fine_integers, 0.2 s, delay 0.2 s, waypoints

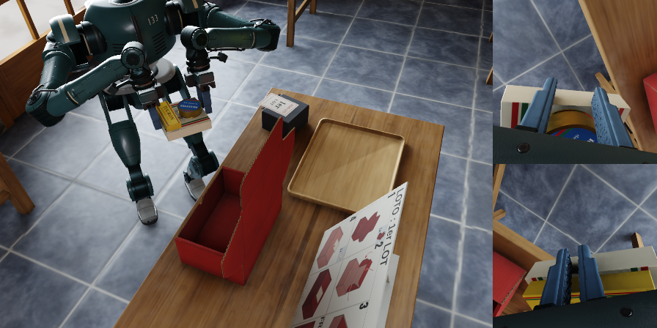R 468 -60 147, 25 4 -97, -97 7 -25, 9. L 461 96 147, 24 -5 -97, 97 1 24, 38. Base. Camera 1434 -207 925, -64 28 -71, 44 90 -4
46817,-6030,14725,-19967,21367,-2138,930,46080,9586,14730,20644,20743,2048,3822,0,0,0

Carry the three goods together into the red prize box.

46686,-5048,14978,-19852,21101,-1755,971,45969,8572,14967,20570,20392,1723,3824,469,-1687,195
